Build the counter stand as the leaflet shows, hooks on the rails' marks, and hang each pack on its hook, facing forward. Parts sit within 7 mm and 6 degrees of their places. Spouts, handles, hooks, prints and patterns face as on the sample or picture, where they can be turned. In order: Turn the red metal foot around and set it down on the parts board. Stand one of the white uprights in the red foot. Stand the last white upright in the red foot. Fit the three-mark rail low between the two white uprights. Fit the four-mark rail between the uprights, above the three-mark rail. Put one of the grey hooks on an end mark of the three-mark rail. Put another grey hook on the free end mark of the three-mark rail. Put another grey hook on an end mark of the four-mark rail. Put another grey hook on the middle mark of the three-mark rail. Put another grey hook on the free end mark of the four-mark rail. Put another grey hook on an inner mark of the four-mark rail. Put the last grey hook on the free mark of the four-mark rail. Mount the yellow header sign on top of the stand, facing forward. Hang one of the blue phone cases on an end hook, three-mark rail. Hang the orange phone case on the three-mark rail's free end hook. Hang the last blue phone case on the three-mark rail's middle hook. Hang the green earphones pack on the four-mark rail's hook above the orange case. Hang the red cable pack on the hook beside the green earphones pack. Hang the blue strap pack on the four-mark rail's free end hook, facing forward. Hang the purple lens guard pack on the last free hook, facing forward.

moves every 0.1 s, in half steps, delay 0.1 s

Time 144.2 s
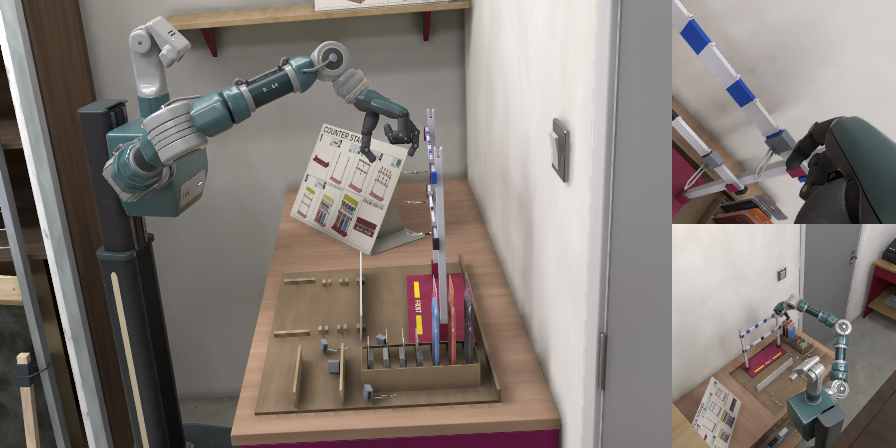C522 R516626644506598479599497512039t515509618i515582616m507543574r490541566l479539560e416600631

R432582485509466487500t501512491i501490494e408574431
R446594486511468489500t501511497i501491499e422576446
R460604486511470491500t501510499i500495500e437574460
R472606485509472491500t501507499i501495500e449568471
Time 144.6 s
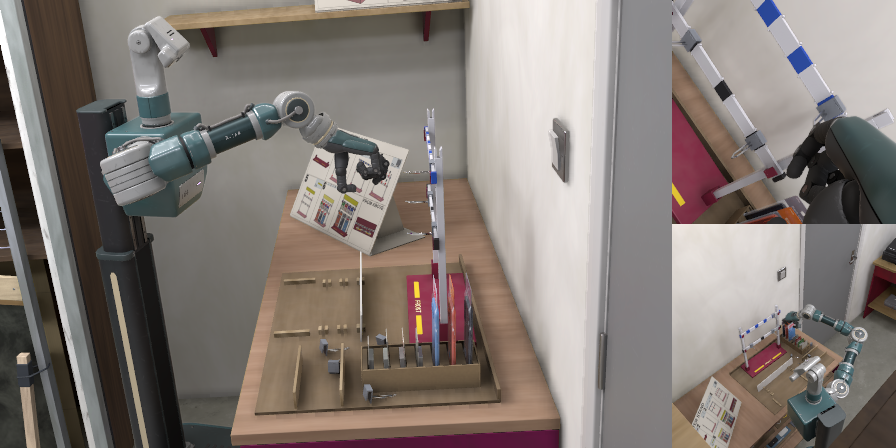C522 R503644641518598489593487534019t517523607i517570608m507543574r490541566l479539560e397614616

R482610486509476493500t499496499i500499499e464564480
R489610487509478493500t500497499i501496498m500500498r500500498l500501498e476556486
R495610488507480493500t500499500i500498500m499500500r500499500l500501500
R499610488508480495500m500500501r500500501l500500501
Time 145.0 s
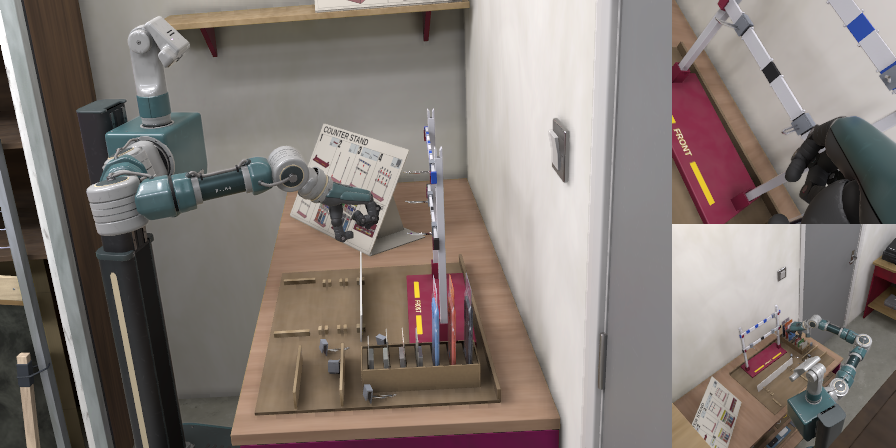C522 R500667638524597499585479548017t517523606i518566606m507543573r490541565l479539559e389627611

R503610490508482495500t501504500
R505610489508482495500t500501500i500498500
R509610491508484495500t500504499i501496499m500500498r500500498l500500498e521550504
R511610491508484495500t500500501i500499500m499500500r500500499l500500499
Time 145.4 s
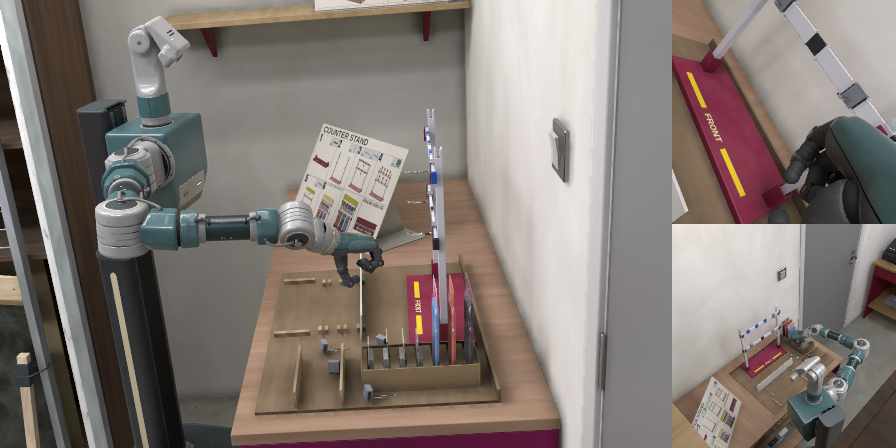C522 R501690635527596508577474558013t517527606i518565607m507543574r490540566l479539560e390638611

R511606493506484495500t500501500i500502500r500499500
R511598493506486495500m500500501r500500501l500500501
R510576495504490498500
R506554497502492498500
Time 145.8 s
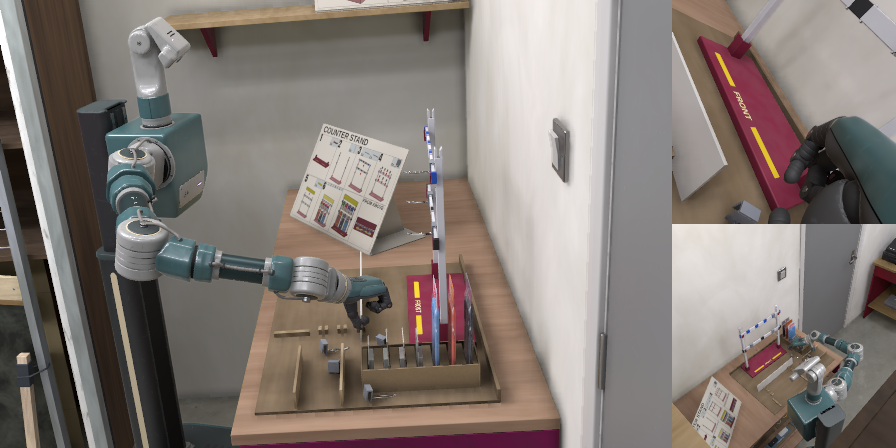C522 R503712633528595516570469564012t517528606i518566607m506543574r490540566l478539559e396650613

R502526502
hold
hold
R498496502500500500500
R498498502
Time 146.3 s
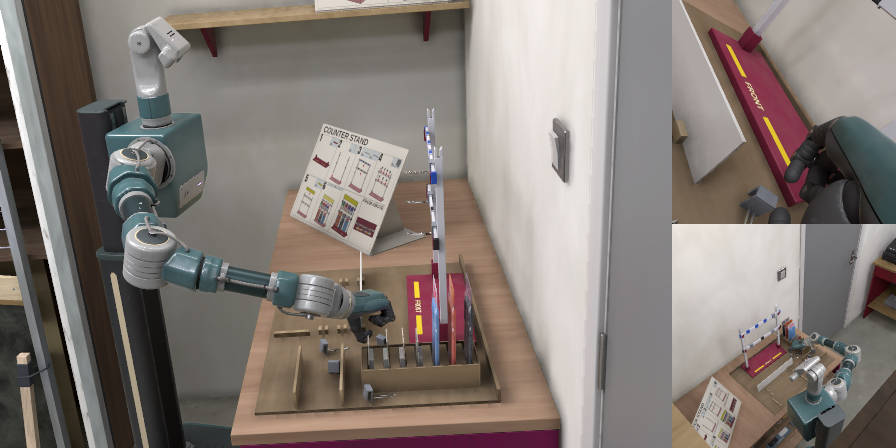C522 R504717633528594517568468566012t517528606i518566607m506543574r490540566l478539560e399655614

R503504506
R507514511500498500500e519502506
R512524515500496500500e523514512
R511530513e522530514
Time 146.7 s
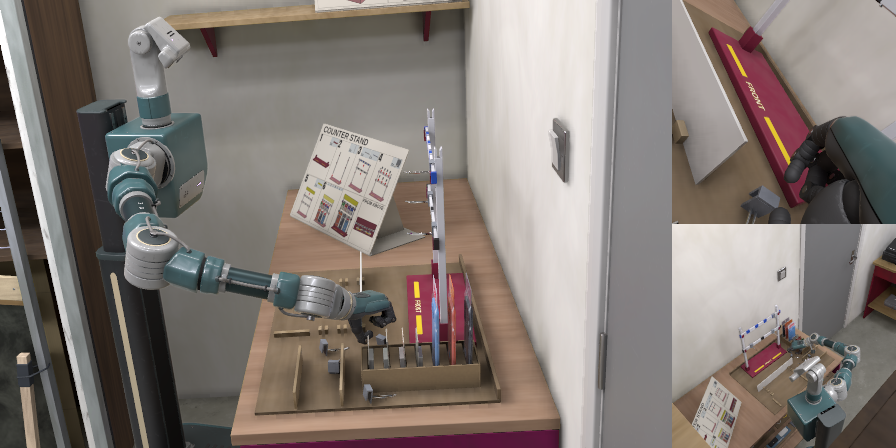C522 R505718634528594517568468566012t517528606i518566607m506543574r490540566l478539560e400656615

R507534511500498502500e518534514
R505530508
R503522506
hold
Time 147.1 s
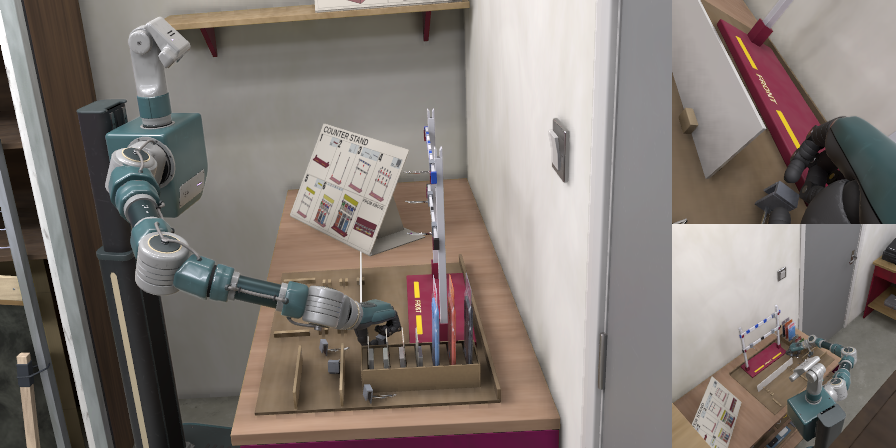C522 R507725636527595518567468567012t517528606i518566607m506543574r490540566l478539560e403661617

hold
hold
Rt500504500i500496500
hold
Ri500496500
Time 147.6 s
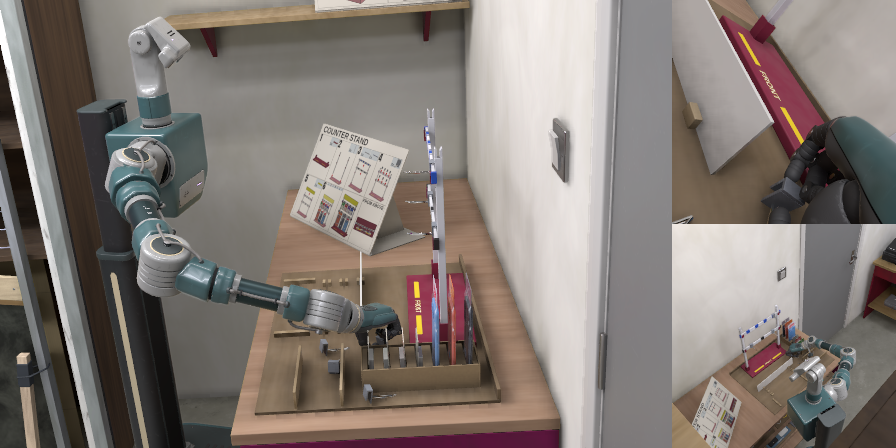C522 R507726636527595518567468567011t517529606i518565607m506543574r490540566l478539560e404662618

Rt500502500i500495500
Rt500502500
Rt500502500i500495500
Rt500503500i500501500
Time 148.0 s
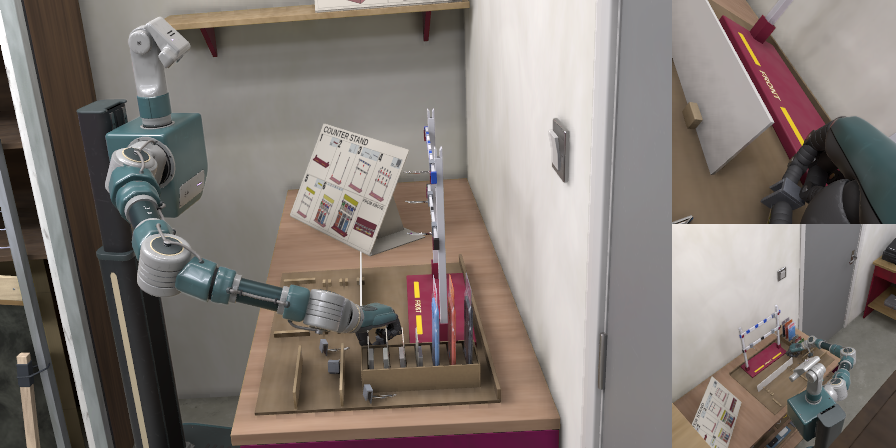C522 R507726636527595518567468567003t517533606i518560608m506543574r490540566l478539560e404662618

Rt500503500i500501500
Rt500499500i500498499
Rt501501499i501494498m500500499r500500499l501500499
Rt501503497i501492496m500500497r500500497l501500497
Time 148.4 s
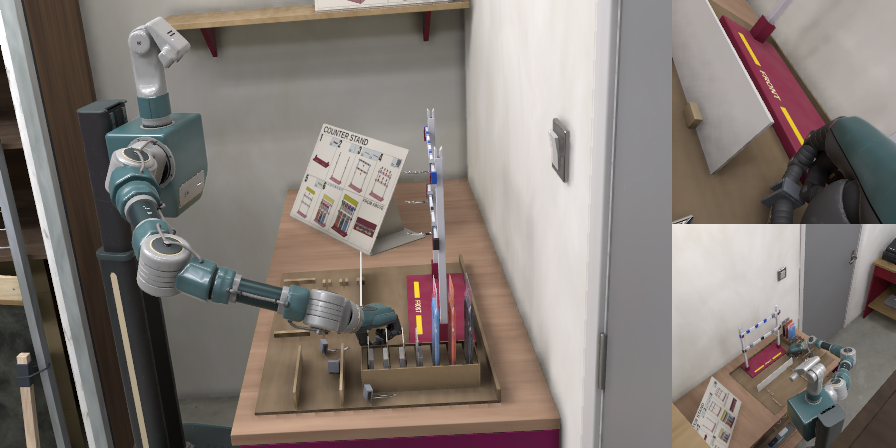C522 R507726636527595518567468567002t517534606i518559608m506543574r490540566l478539560e404662618

Rt501505497i501493497m500500497
Rt500507497m500500497r500500497l501500497
Rm500500497r500500497l501500498
Rm500500497r500500497l501500498
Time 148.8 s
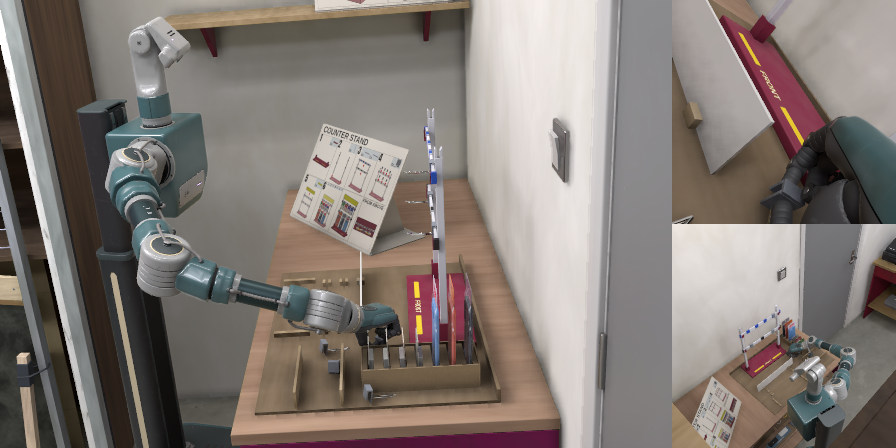C522 R507726636527595518567468567001t517534606i518557607m506543570r490540563l479539556e404662618

Rt501506497m500500497r500500497l500500498
hold
Rm500500497r500501497l500500498
R500498502
Rm500500497l500501498
R500498502m500501498r499501498
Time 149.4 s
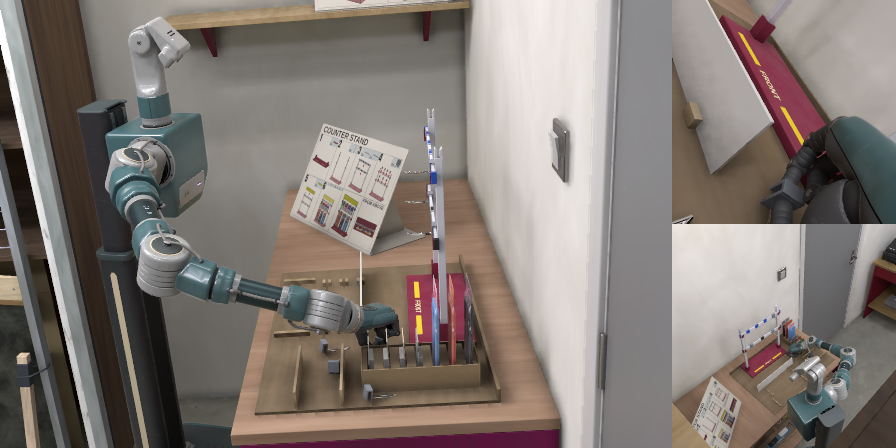C522 R507726636527595518567468567001t518534606i518557607m506543565r491541558l479539553e404662618

R500498502
hold
Rm500501499r500502499l500501499
R498496504
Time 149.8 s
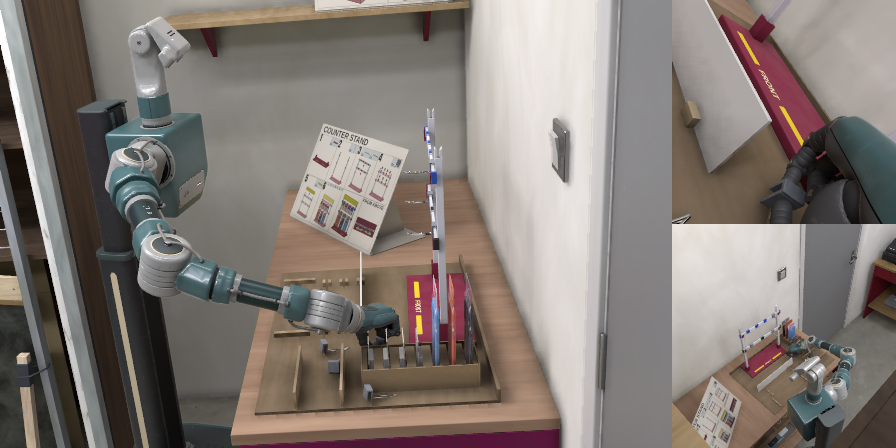C522 R507726636527595518567468567002t518534606i518557607m506544563r490541556l479540552e404662618

R498480504496500502500
R498458504494500505500
R499430512493506507500
R499414524491514509500
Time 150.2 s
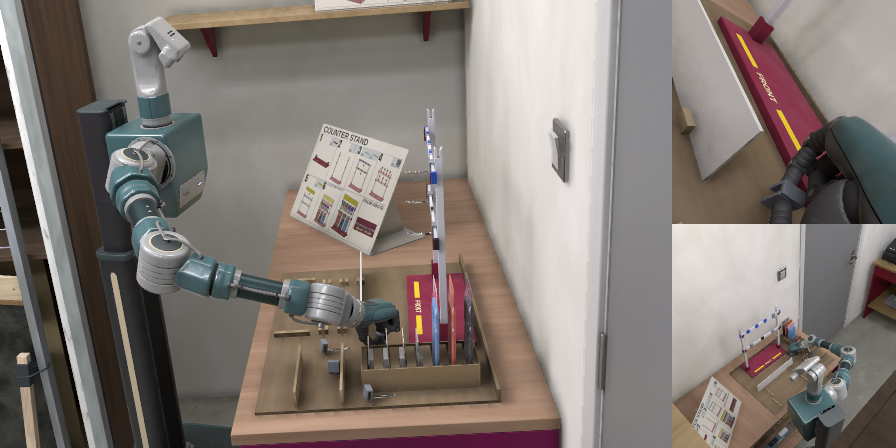C522 R507722636525595516568471567002t518534606i518557607m506545563r490543556l478541551e404659617

R500402542493524509500e488420483
R502402556495532509500
R505402562495536509500
R507404566495538509500
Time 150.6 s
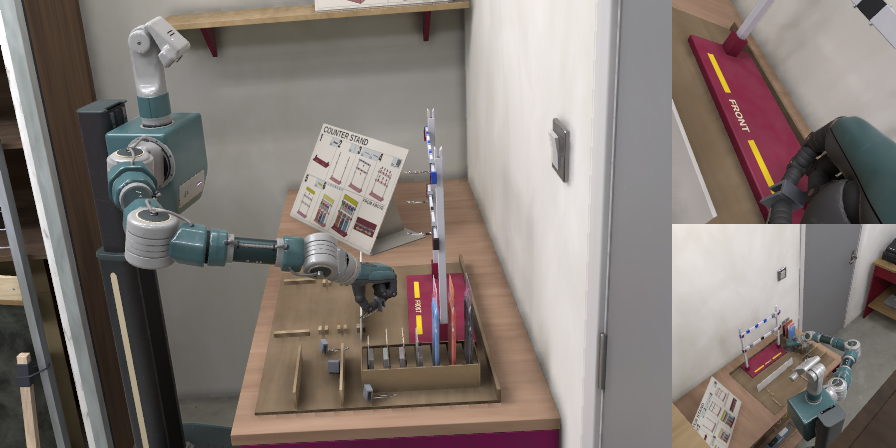C522 R507704643522597507579478557002t518534606i518557607m506545563r490543556l478541551e401643614

R515408565497538508500
R525414566497538508500
R535422565497540508500e556432534
R543426564499540508500e567436545
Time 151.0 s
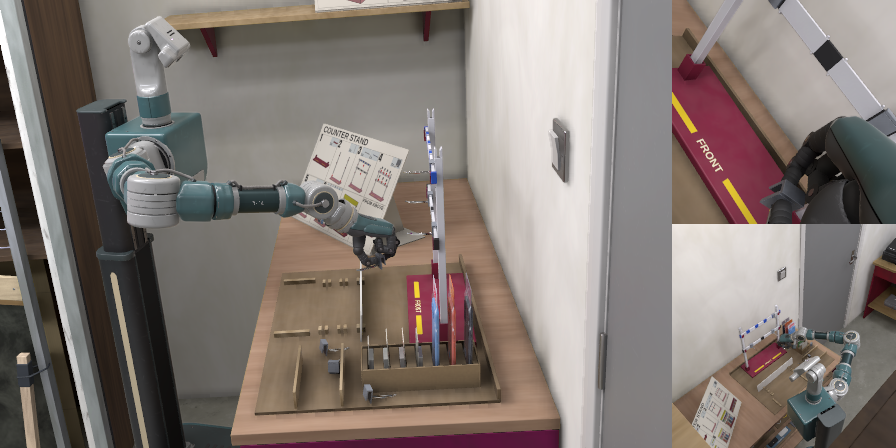C522 R510685655517599499592485535002t518534606i518557607m506545563r490543556l478541551e406626616

R549432563499538508500e574444554
R555438563499538508500e577450564
R564444556499534508500
R571454547501528506500
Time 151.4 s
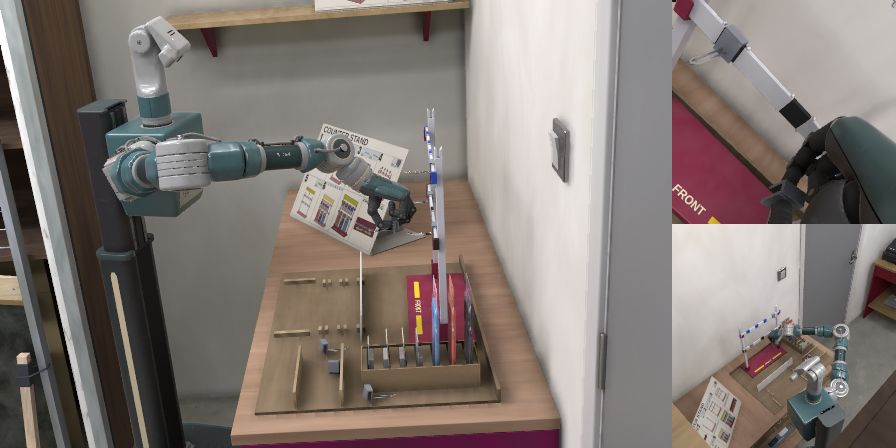C522 R521671668510599494599491509002t518534606i518557607m506545563r490543556l478541551e420613627

R563472527500518504500
R547490511
R524496501
hold
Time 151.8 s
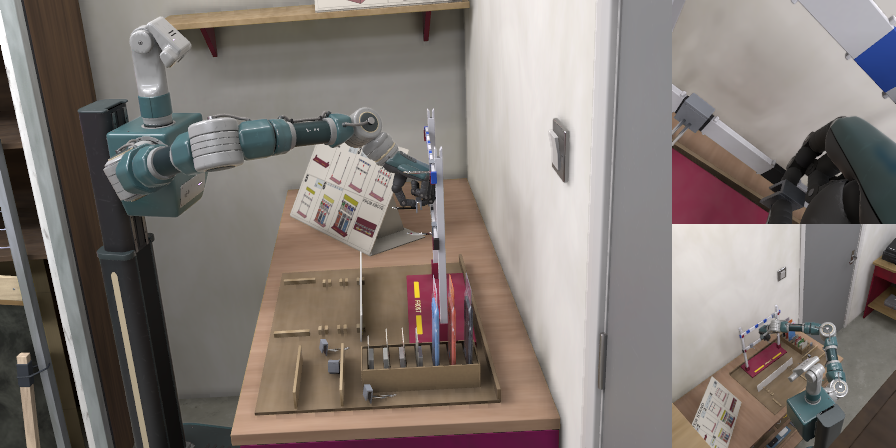C522 R534665674505600493600494495002t518534606i518557607m506545563r490543556l478541551e433610640

hold
hold
R508500503498502498500
R518500502
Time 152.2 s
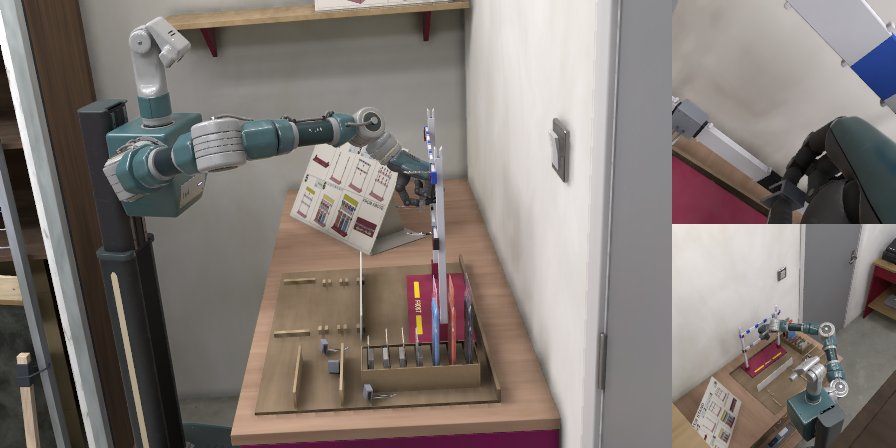C522 R535665673506600493600494495002t518534606i518557607m506545563r490543556l478541551e434611640

R522500502496504498500
R520502500
R512508501498502498500
R504516502e507504505
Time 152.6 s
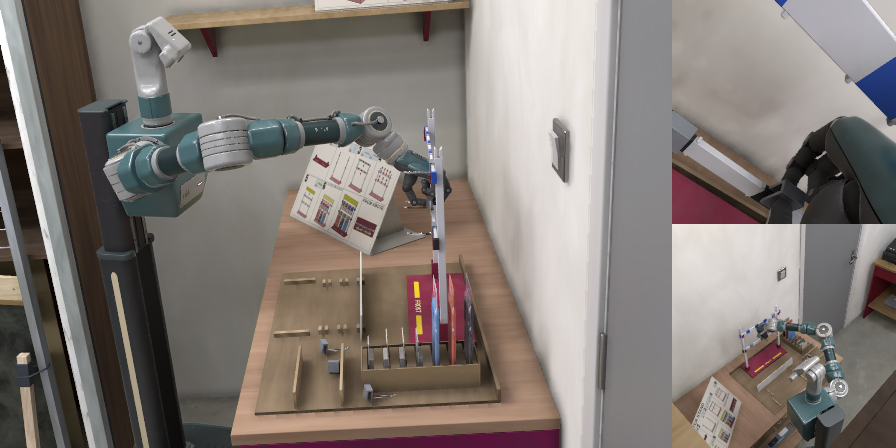C522 R539665673506599490599493493002t518534606i518557607m506545563r490543556l478541551e437611643

R498522502500500496500
R496522504
R496516502
hold
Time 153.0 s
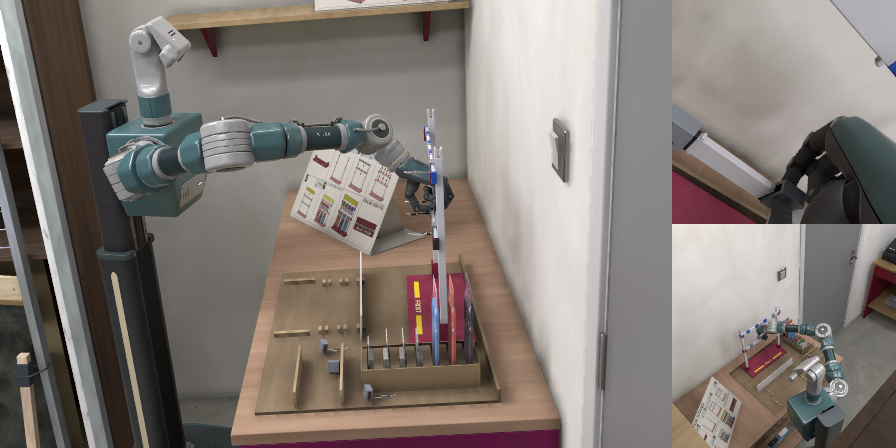C522 R540669673508599490599491493002t518534606i518557607m506545563r490543556l478541551e437612643

hold
hold
Rt500504498i501496499
Rt500501500i500499500
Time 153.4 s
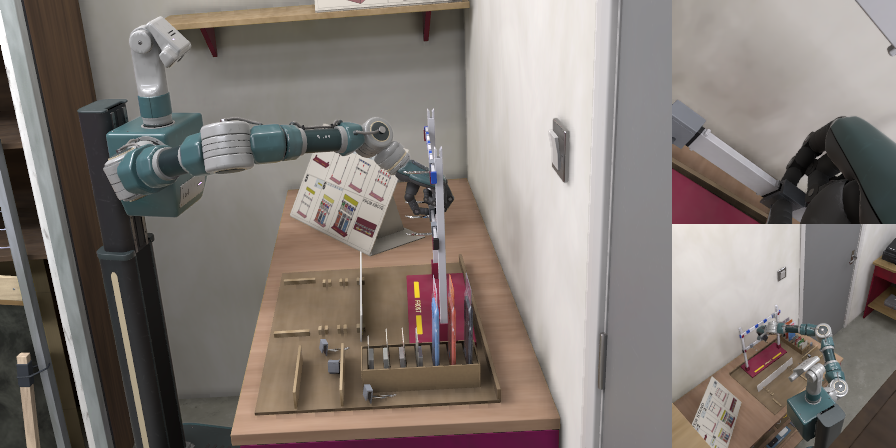C522 R540670673508599490599491493002t518534606i518557607m506545563r490543556l478541551e437613643

Rt500499500i500501500
Rt500498500i500502500
Rt500497500i500502499
Rt500497501i499503500
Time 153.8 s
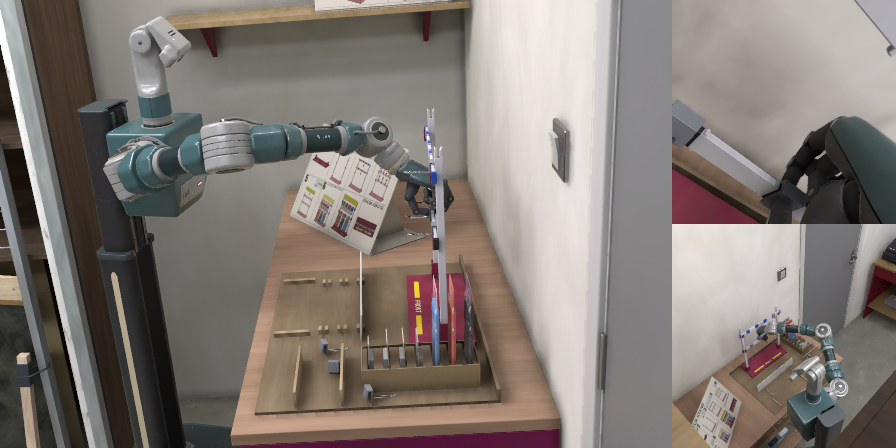C522 R540670673508599490599491493004t518533606i518559608m506545563r490543556l478541551e437613643

Rt500496500i499506500m500499503r500499502l500499501
Rm500499506r500497503l501498505
Rr500498506l500499504
Rm500500506r500499504l500499503
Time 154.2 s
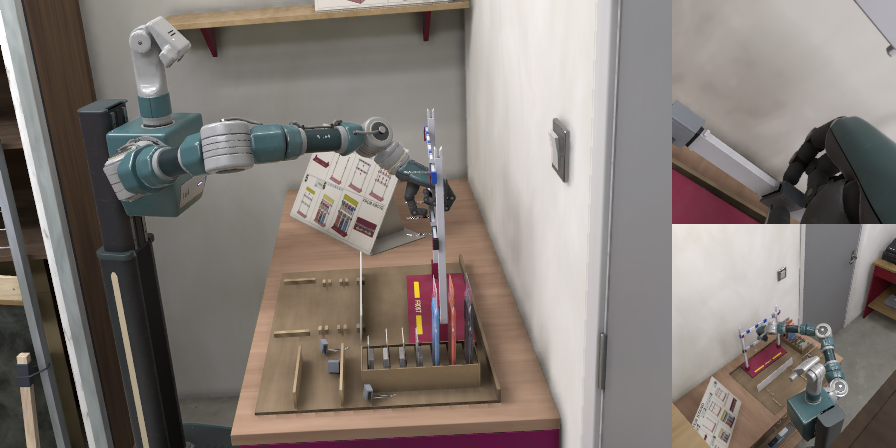C522 R540670673508599490599491493011t518529606i518564608m506544566r490542557l478540552e437613643

R498498502498500498500m500500506l500500502
R498494502497500492500r500500502
R498488502498500484500l501500502
R498480502499500476500r500500502
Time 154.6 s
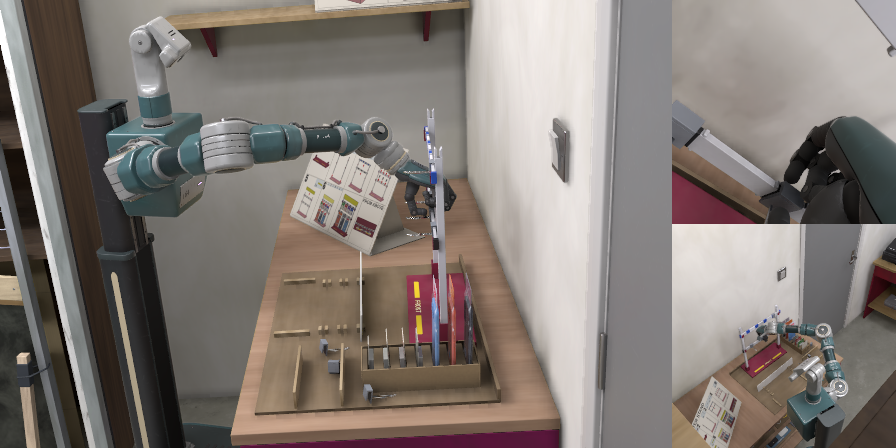C522 R540670673510599489599489493012t518528606i517565608m506544573r490541562l478539556e437612643

R488476503499500472500m500500501r500500502l500500502
R466478504497500476500r500500502l500500502
R446484506498500484500r500500502e458492464
R444490504499500492500e463490470
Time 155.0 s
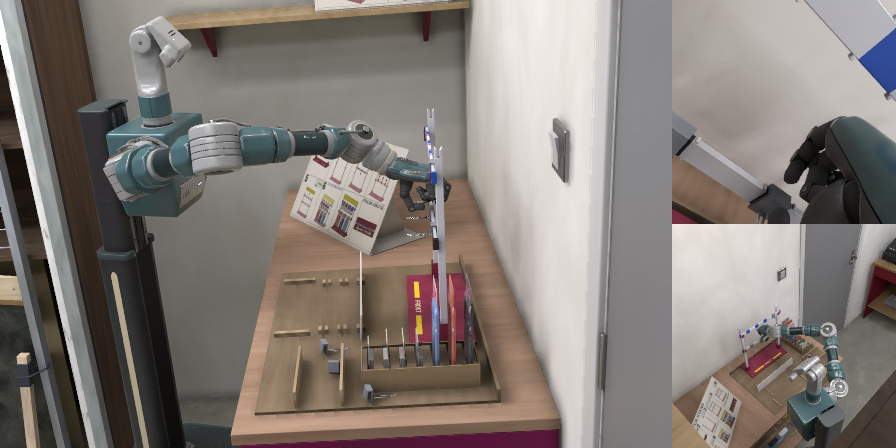C522 R538666673527596489596472493012t518528606i517565608m506544574r490541564l478539558e431611637

R456494505
R476498505
hold
hold
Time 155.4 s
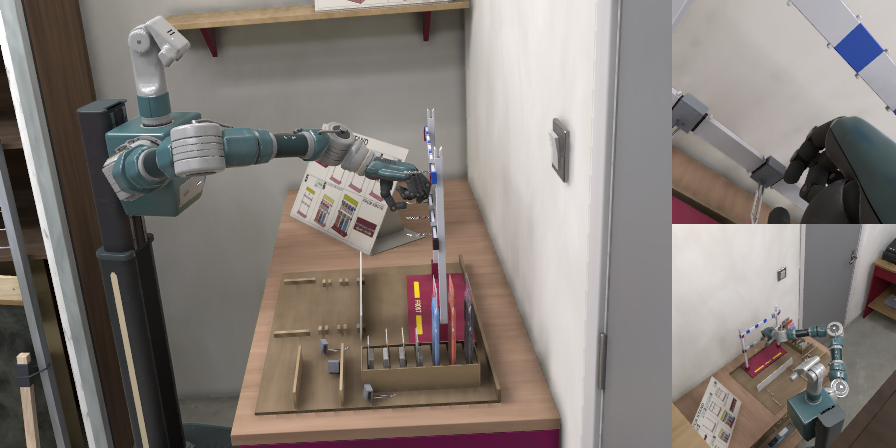C522 R529664673531594489595468493012t518528606i517565608m506544574r490541565l478539559e425610632

hold
R498498502i500501501
Rt500497505i498506508
Rt500485515i497519516
Rt501471518i498532515
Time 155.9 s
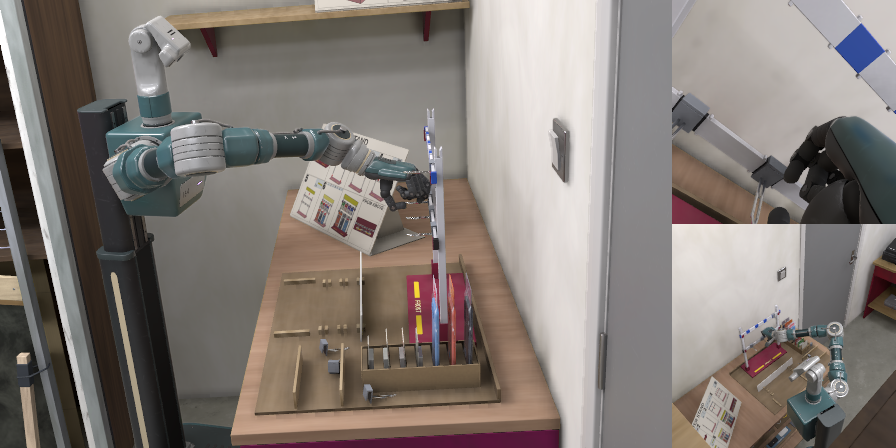C522 R529664673531595489595469493013t518527607i517567611m506544574r490541566l478539559e425610632

Rt498466511i500531507
hold
Ri501507498
Rt499495498
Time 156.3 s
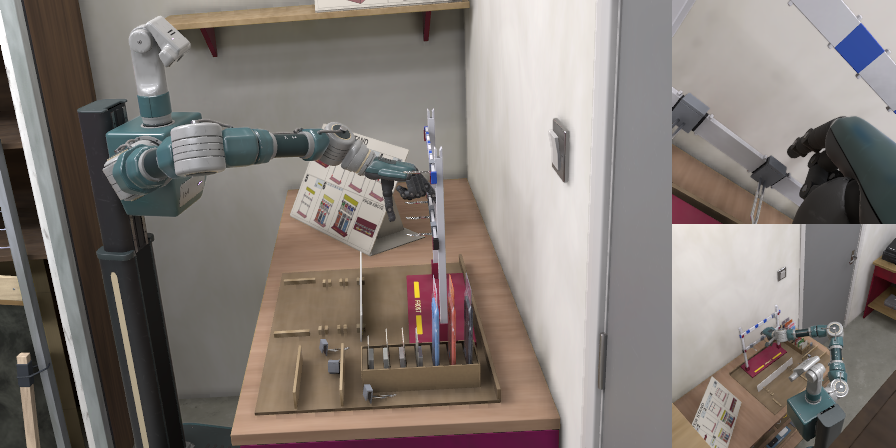C522 R529664673531595489595469493066t516493624i515603624m506544574r490541566l478539559e425610632

Rt499497499
Ri500501500
hold
hold
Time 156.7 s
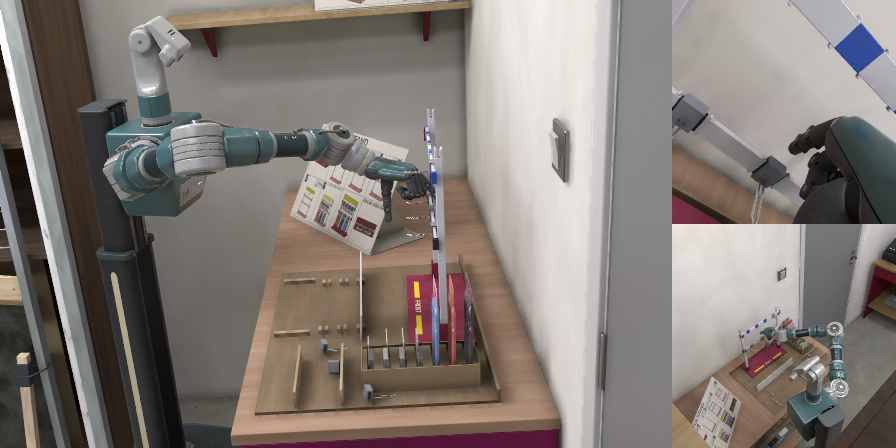C522 R529664673531595489595469493072t515488623i516605624m506544574r490541566l478539559e425610632

hold
R489500495502506500500t500504501i499496501
R478502486502514502500t500509502i499491502
R461504472504522502500t500512501i500488501
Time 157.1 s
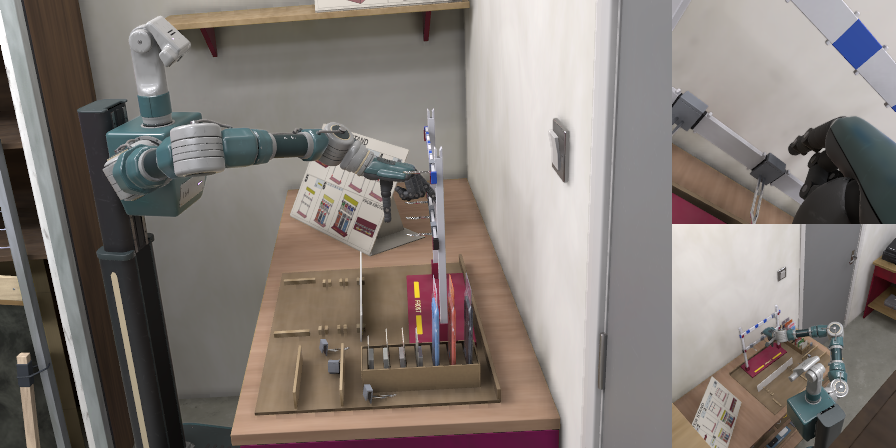C522 R528665672530595489595469490069t515490624i515603624m506544574r490541566l478539559e425610632

R450504463508528503500t500513500i500486500
R443506458510532503500t500511500i500489500e465500478
R441508456509534505500t500511500i500488500
R441512456509536505500t500513500i500487500
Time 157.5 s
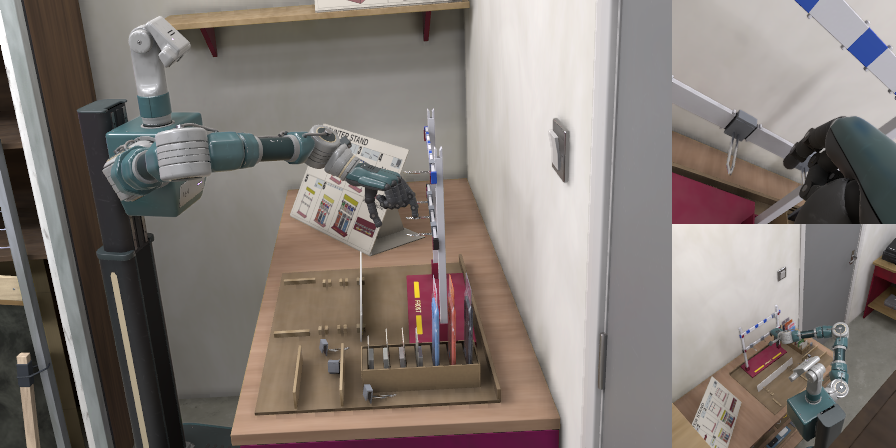C522 R518666664526596489591472469045t515505624i515587625m506544574r490541566l478539559e419610627

R443514454511536505500t500512500i500488500
R445518454510536503500t500510500i500488500
R447522453510536503500t500509500i500489500e472508483
R449526455508536503500t500509500i500495500
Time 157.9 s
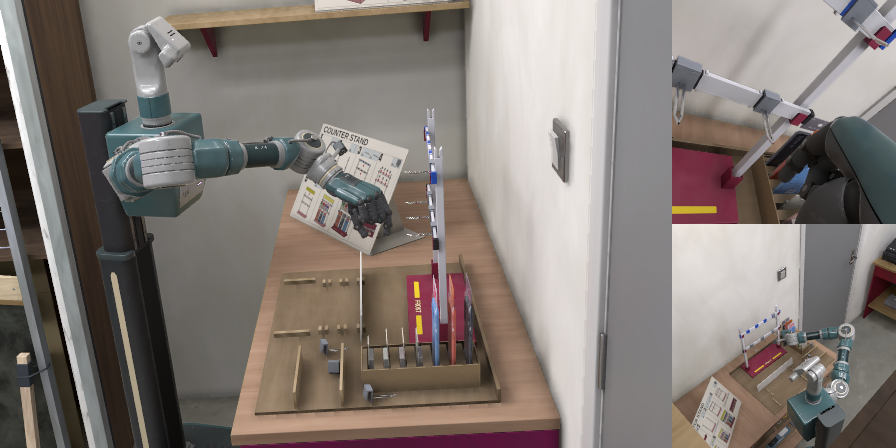C522 R506669654521597490580477445024t515519625i515571626m507544574r490541566l478539559e412612623

R453528455510536501500t500499500i500498500
R455534453510536501500t501504499i501493499m500500499r500500499
R457538452510536501500t500502500i500498500m499500500r500500501
R459542452510536499500t500505500i500499500e478520486
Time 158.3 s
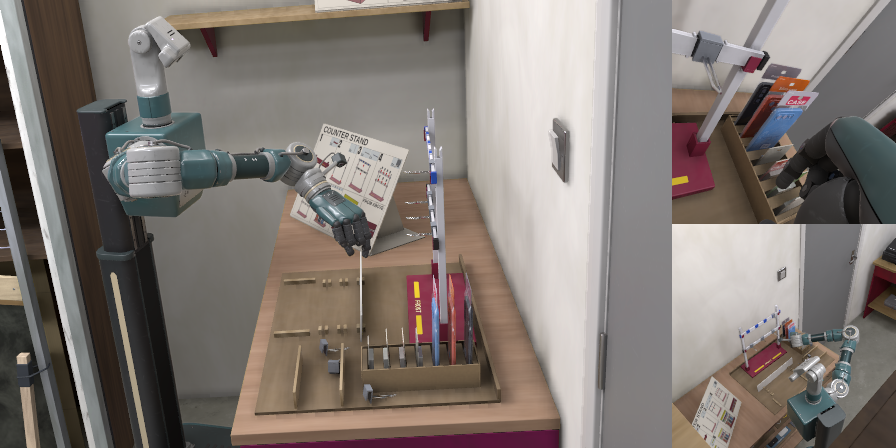C522 R496676644518598492563483425015t515524624i516564625m507544574r490541565l478539559e406615619

R461544454510536497500t500501500i499500500r500500501
R463548454510536497500t500506499i500494499m500500499r500500499
R465552453510536497500t500502500i500501500m501500500r500499500
R469558453510536497500
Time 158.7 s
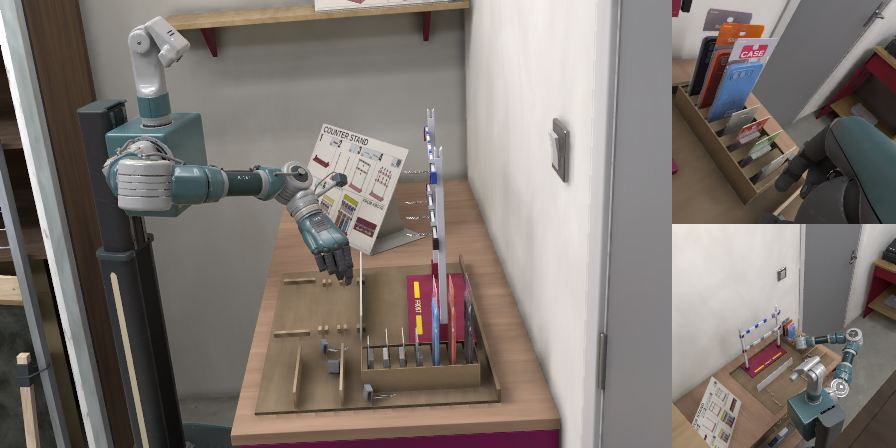C522 R488686634518598495541488410009t515529624i515562625m506544574r490540566l478539559e402620616

R473560453510534495500m500500501
R475564452510534495500e491526493
R475566452507536493500r500501500e498524496
R475566456508534495500
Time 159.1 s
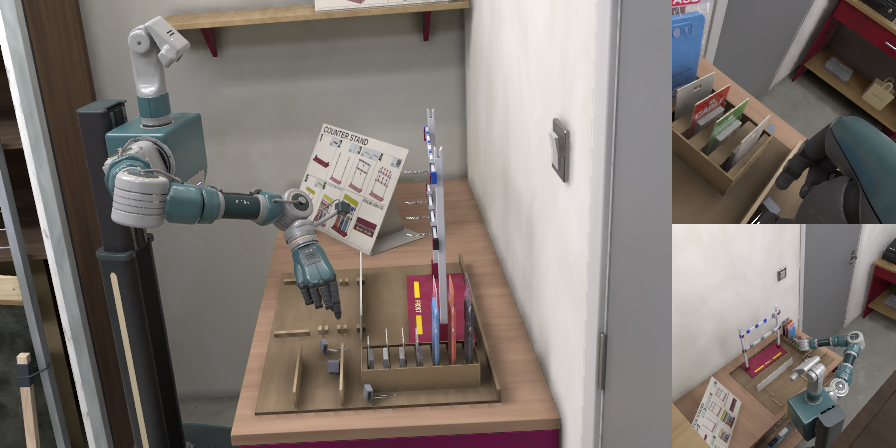C522 R483699623520598498517494402011t515529624i515565625m506544575r490540566l478539559e399626614

R478560460508532495500
R482546468506526495500
R488532479504518496500
R493516491
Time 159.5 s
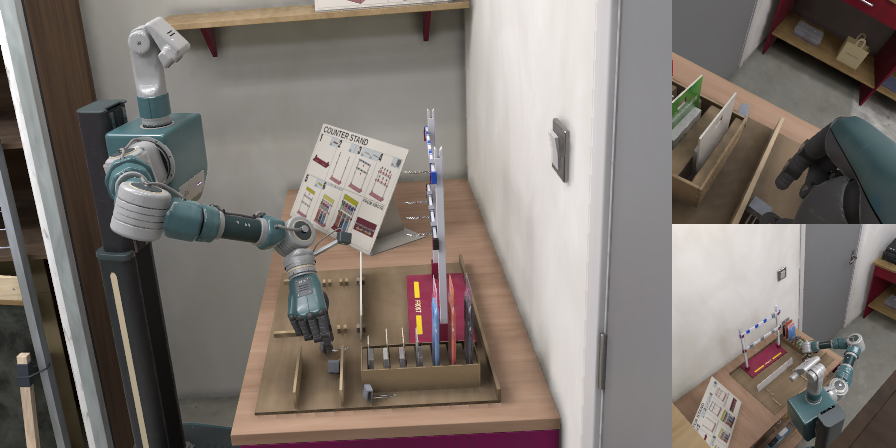C522 R479711615523597497496498400011t515529624i515565625m506544575r490540566l478539559e398631613

hold
R500498502500500500500
hold
hold
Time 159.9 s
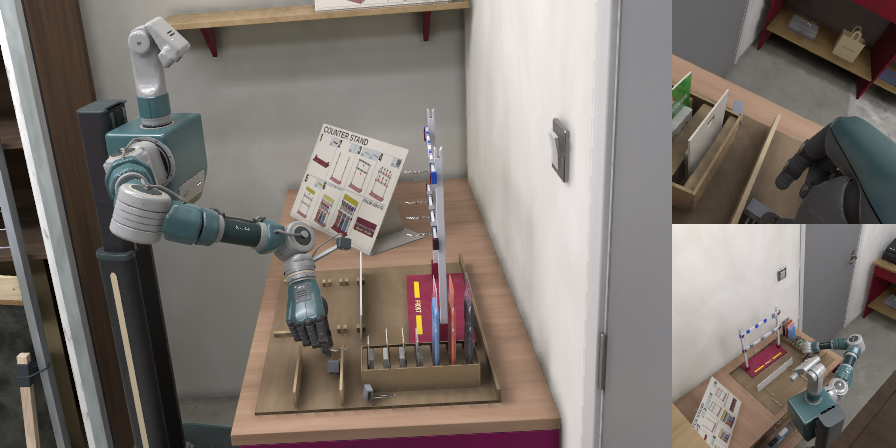C522 R479712614524597498494499400011t515529624i515565625m506544575r490540566l478539559e398633613

R501508506500504500500
R501518508500510502500
R503530506500512502500
R506536503502510500500
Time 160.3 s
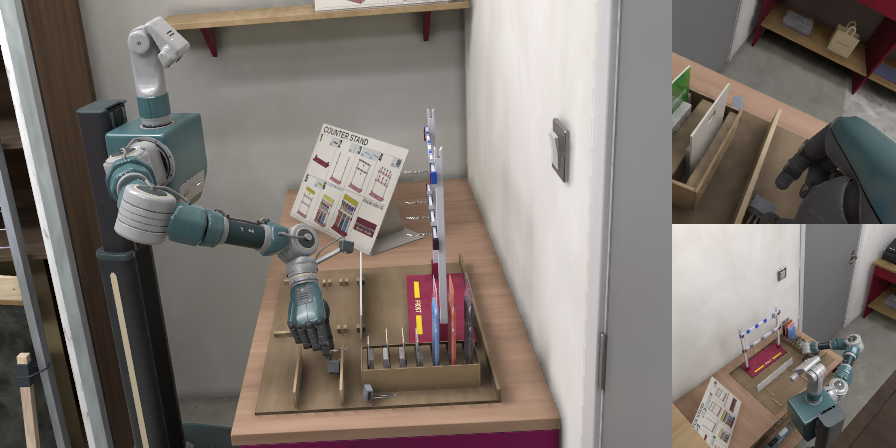C522 R479715615523597497489499401011t515529624i515565625m506544575r490540566l478539559e400633613

R506536499
R504528498500502500500e508524501
R502516498
hold
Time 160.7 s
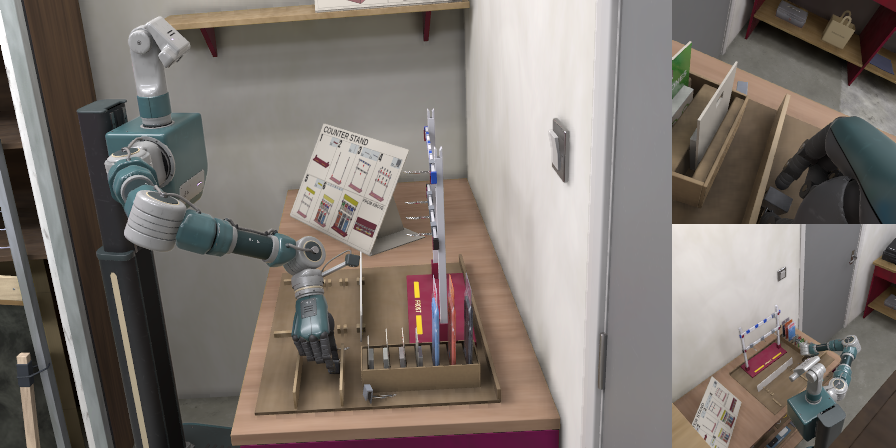C522 R480722614523597497486500401011t515529624i515565625m506544575r490540566l478539559e404637614

hold
Rt500503500i500498500
Rt500505500i500496500
R498498502t500505500i500496500
Rt500505500i500495500
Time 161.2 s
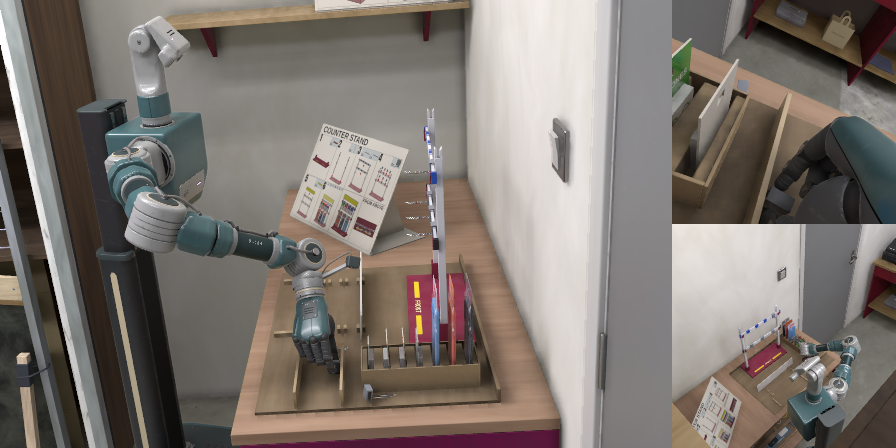C522 R480722614523597497486500401007t515532624i516563625m506544575r490540566l478539559e404638615

Rt499504500i500495500
Rt499504500i500495500
Rt500502499i500497499
Rt501507497i501493497m500500498r500500498l500500499
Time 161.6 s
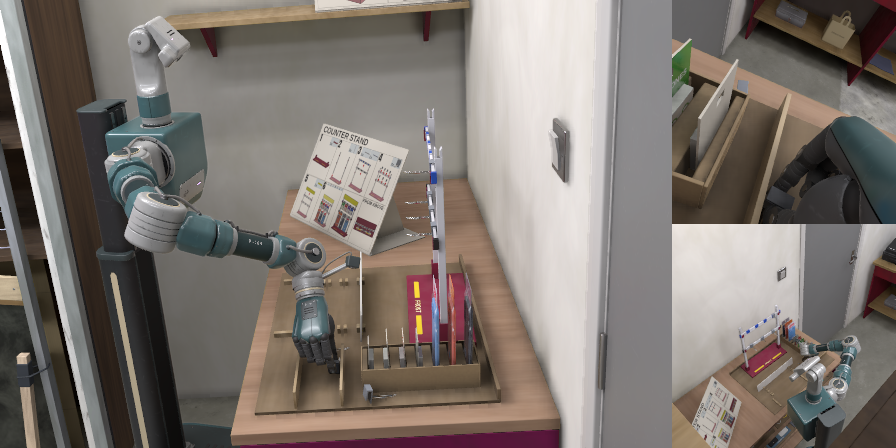C522 R480722614523597497486500401002t515535625i515560626m506544575r490540566l478539559e404638614

Rt502512496i502489496m500500497r500500497l501500497
Rt502513496i502488496m500500497
Rm500500497r500500497
Rm500500497r500500497l501500498
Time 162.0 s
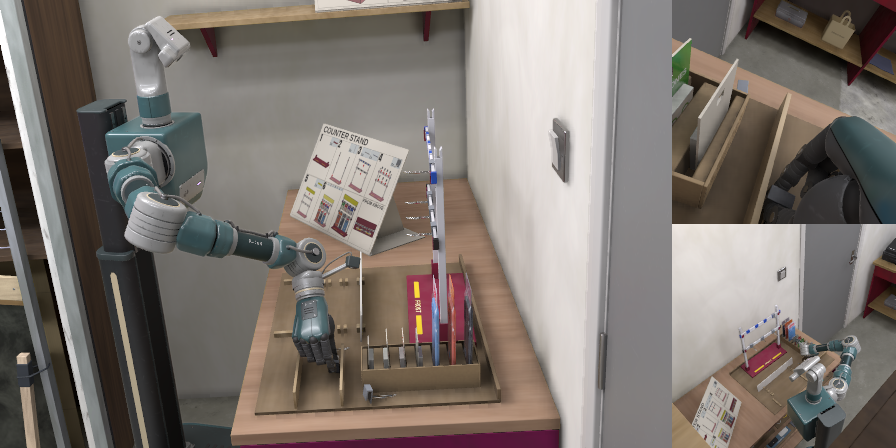C522 R480722614523597497486500401000t515537624i516559625m506544572r490540563l479539556e404638614

Rm500500497l500500498
Rm500500497r500500497l500500498
Rm500500497l500500498
R498496502m500500497r500500497l500501498
R498480502498500500500
